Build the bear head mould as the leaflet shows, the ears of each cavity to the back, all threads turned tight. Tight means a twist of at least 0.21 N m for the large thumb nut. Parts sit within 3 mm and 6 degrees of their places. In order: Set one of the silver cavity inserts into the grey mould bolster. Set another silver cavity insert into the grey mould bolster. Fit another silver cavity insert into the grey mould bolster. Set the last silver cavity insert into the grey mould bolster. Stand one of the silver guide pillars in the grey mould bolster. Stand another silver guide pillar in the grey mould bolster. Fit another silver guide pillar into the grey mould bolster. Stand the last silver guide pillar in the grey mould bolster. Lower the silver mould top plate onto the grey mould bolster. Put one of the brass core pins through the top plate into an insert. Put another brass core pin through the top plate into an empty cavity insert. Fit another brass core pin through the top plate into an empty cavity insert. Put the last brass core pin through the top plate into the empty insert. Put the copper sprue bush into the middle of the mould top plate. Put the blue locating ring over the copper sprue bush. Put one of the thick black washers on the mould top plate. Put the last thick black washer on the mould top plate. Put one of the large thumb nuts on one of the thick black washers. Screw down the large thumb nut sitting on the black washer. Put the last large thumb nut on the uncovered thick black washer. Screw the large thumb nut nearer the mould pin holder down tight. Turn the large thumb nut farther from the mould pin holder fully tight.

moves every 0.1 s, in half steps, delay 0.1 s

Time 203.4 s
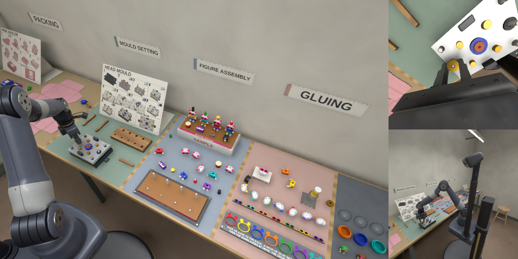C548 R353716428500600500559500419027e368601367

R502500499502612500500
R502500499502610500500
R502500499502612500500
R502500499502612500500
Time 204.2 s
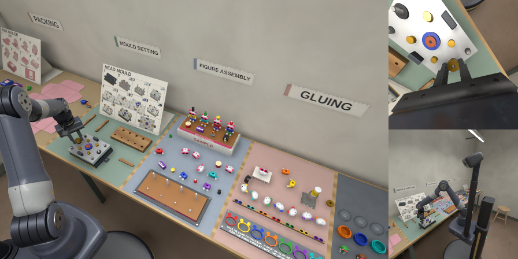C548 R353716429499600500417499444027e368601367

hold
hold
R500498498500500500500
hold
hold
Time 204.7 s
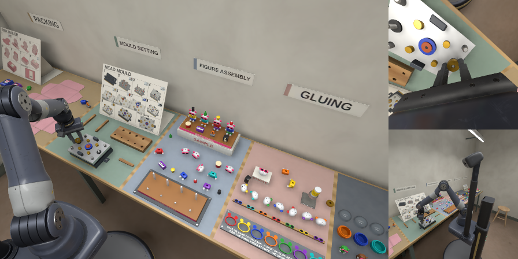C548 R353716429499600500409499458027e368601367

hold
R500498498500476500510
R500498498500448500500
R500498498500422500500
R500500498500400500500
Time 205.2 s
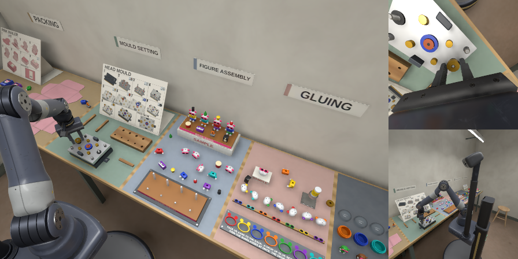C548 R353716428499600500419499442037e368601367

R502500499500392500500
R502498499500390500500
R500498498500390500500
R500498498500388500500
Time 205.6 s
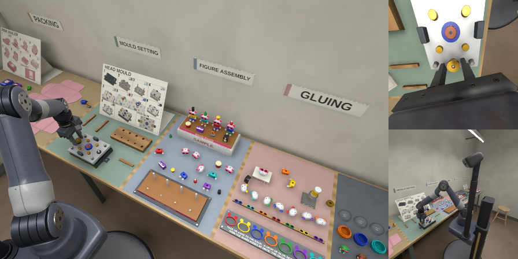C548 R353716428500600500484500401037e368601367

R500498498500390500500
R502498499500390500500
R500498498500388500500
R500498498500388500500
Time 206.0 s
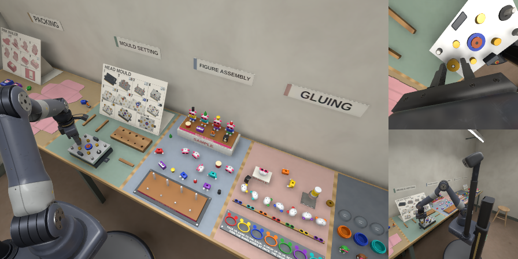C548 R353716428500600500563500423037e368601367

R500500498500390500500
R502500499500390500500
R502498499500390500500
R500498498500388500500
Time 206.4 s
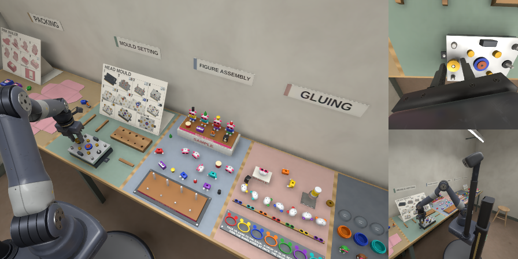C548 R353716428500600500600500496037e368601367

R500498498500388500500
R500498498500388500500
R500498498500390500500
R500498498500390500500
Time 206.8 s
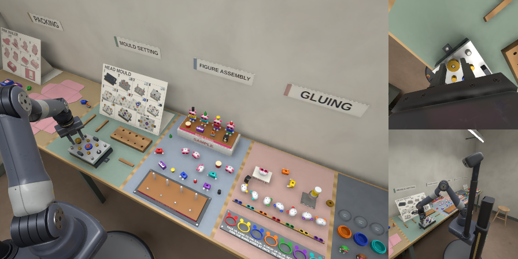C548 R353716428500600500570501572037e368601367

R502500499500390500500
R502500499500390500500
R500498498500390500500
R500498498500388500500
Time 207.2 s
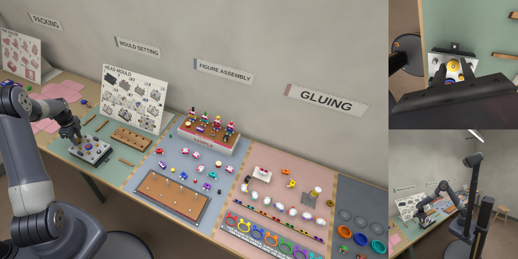C548 R353716428500600499493501600037e368601367

R500498498500390500500
R502498499500390500500
R502498499502388500500
R500498498502394500500
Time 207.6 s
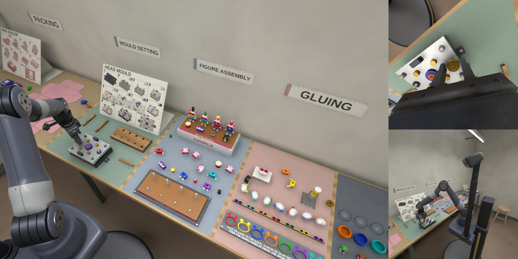C548 R353716428500600499421500561037e368601367

R500498498500414500500
R500500498500440500463
R502500499500490500500
R500498498500538500500
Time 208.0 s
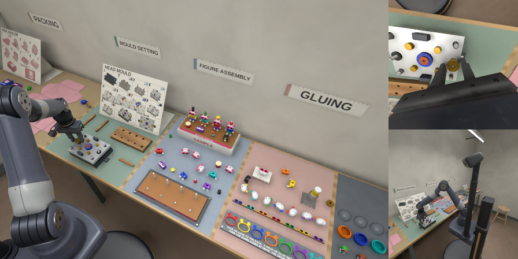C548 R353716428500600500400500501033e368601367

R500498498500576500500
R500498498500600500500
R500498498500610500500
R500498498500610500500
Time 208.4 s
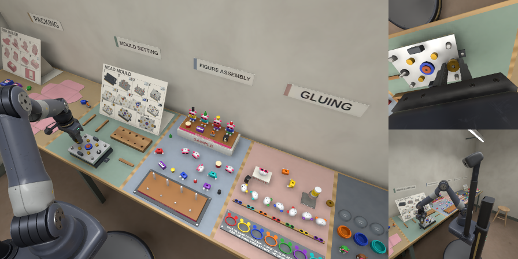C548 R353716428500600500413500549029e368601367

R500498498500612500500
R500498498500612500500
R500498498502610500500
R500498498502610500500
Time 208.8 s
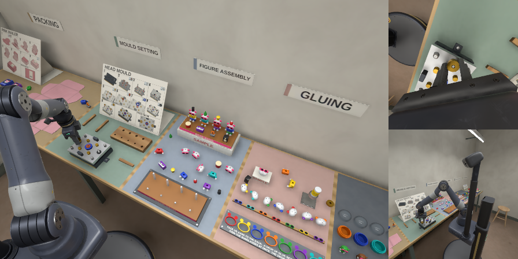C548 R353716428500600499478500598029e368601367

R500498498500610500500
R500498498500612500500
R500498498502612500500
R500498498502610500500
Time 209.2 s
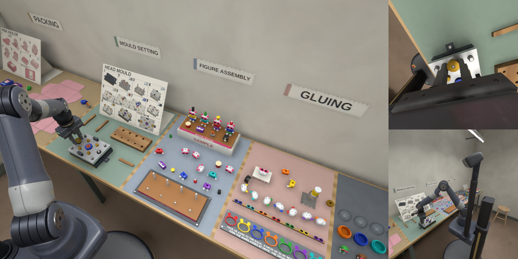C548 R353716429500600499558501581029e368602367

R500498498502610500500
R500498498502610500500
R500498498500612500500
R500498498500612500500
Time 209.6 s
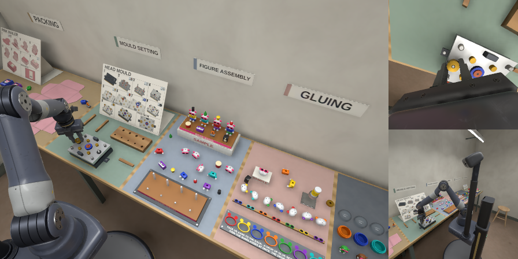C548 R353716429500600500599500511029e368601367

R500498498502612500500
R500498498502610500500
R500498498500610502500
R500498498500610502500
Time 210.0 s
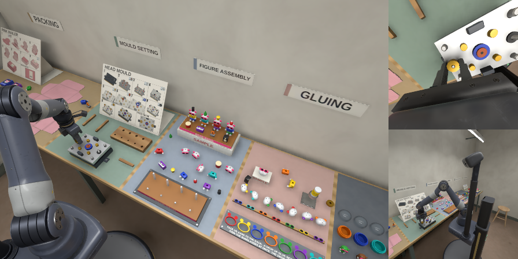C548 R353716429500600500574500433029e368601367

R500498498502612500500
R500498498502612500500
R500498498502612500500
R500498498502610500500
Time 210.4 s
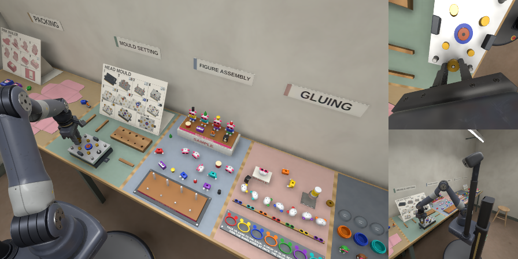C548 R353716428500600500499500400029e368601367

R500498498502610500500
R500498498502606500500
R500498498502588500500
R500498498502564500500
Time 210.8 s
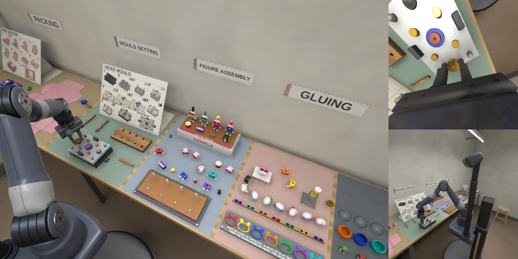C548 R353716428500600499426499433029e368602367

R500498498502534500500
hold
R500498498500502500500
hold
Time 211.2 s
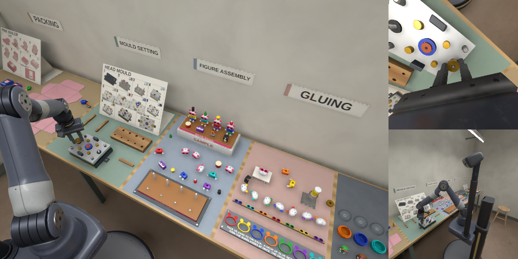C548 R353716428499600500409499458029e368601367

hold
R500498498500476500510
R500498498500448500508
R500498498500422500500
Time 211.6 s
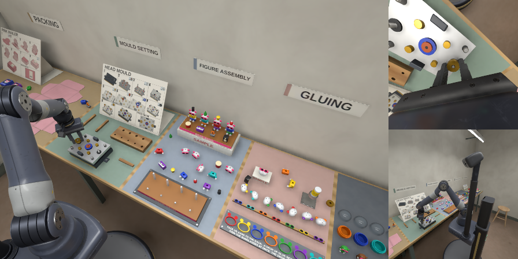C548 R353716428499600500412499452029e368601367

R502498499500400500500
R502498499500392500500
R500498498500390500500
R500500498500388500500
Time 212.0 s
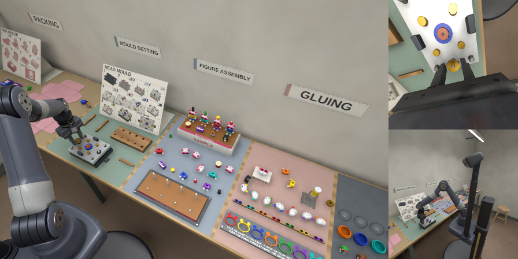C548 R353716428500600500464499407037e368601367

R502500499500390500500
R502498499500390500500
R500498498500390500500
R500498498500388500500
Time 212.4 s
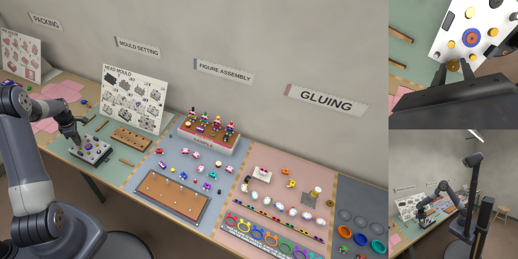C548 R353716429500600500545500411037e368601367

R500498498500390500500
R500498498500390500500
R500498498500390500500
R502500499500388500500
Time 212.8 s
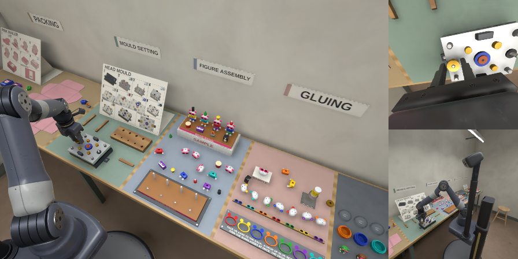C548 R353716428500600500597500475037e368601367

R502500499500388500500
R500498498500390500500
R500498498500388500500
R500498498500390500500
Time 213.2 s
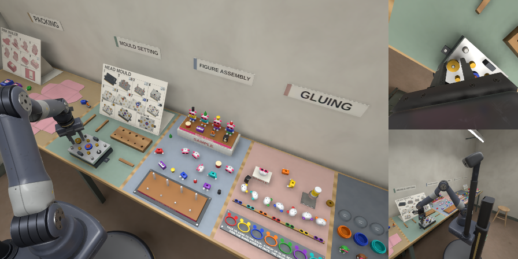C548 R353716428500600500583501556037e368601367

R502498499500390500500
R502498499500390500500
R500498498500390500500
R500500498500388500500
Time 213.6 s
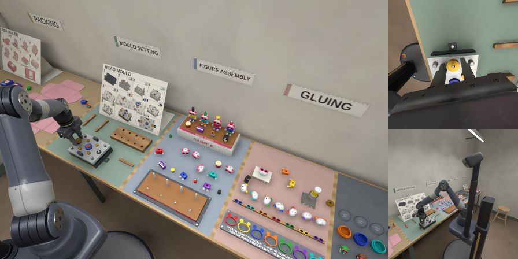C548 R353716428499600500514501599037e368601367

R500500498500388500500
R500498498502390500500
R500498498502388500500
R502498499500388500500
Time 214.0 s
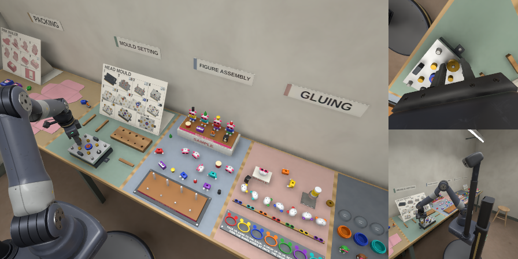C548 R353716428499600500435500576037e368601367

R502498499500392500500
R500498498500412500500
R500498498500442500463
R500498498500490500500
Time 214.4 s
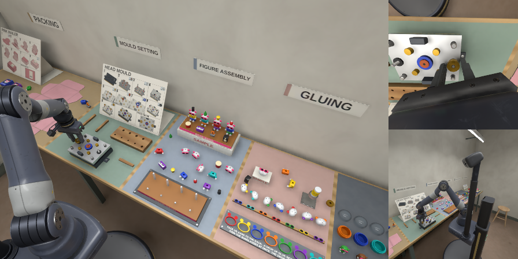C548 R353716428499600500400499509037e368601367

R502500499500538500500
R500500498502576500500
R500500498502600500500
R500500498500610500500
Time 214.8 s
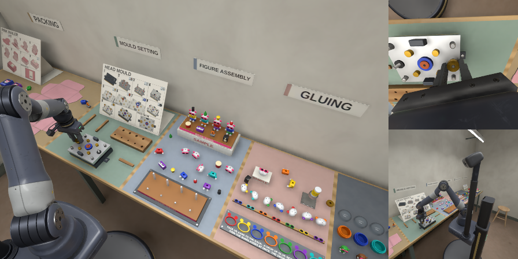C548 R353716428500600500404500529029e368601367

R500500498500610500500
R500500498500612500500
R500500498500612502500
R500500498500610502500
